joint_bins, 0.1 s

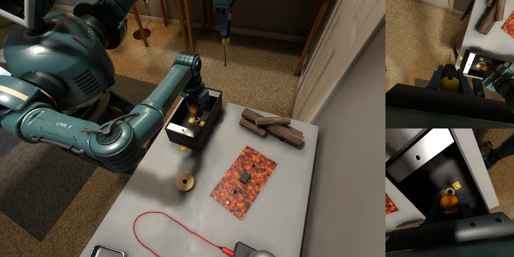R joints 91 11 -94 91 -89 87 -160, 433 19 79, 0 -1 -100, -86 51 0, 40. L joints 122 35 -106 77 -66 99 28, 515 219 282, -1 0 -100, -20 -98 0, 33. Torso joints 304. Base. Camera 587 -409 628, -22 52 -82, 97 23 -11

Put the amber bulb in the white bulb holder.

128 128 128 128 128 128 128 87 128 128 128 128 128 128 128 0 128 128 128 128
